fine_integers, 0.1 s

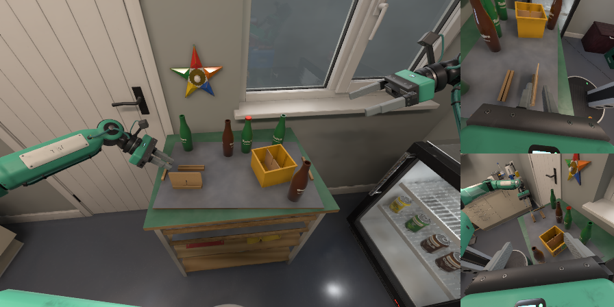R 626 -303 399, 3 87 -49, 99 -9 -10, 110. L 575 279 151, 7 -74 -67, -99 -10 1, 22. Camera 138 8 629, 73 7 -68, 10 -100 0
62620,-30294,39854,-16804,-14372,-8761,11000,57540,27898,15116,18240,-16352,8077,2209

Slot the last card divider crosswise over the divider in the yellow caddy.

62627,-30288,39846,-16805,-14370,-8760,11000,57772,26454,12406,18225,-16404,8130,2209
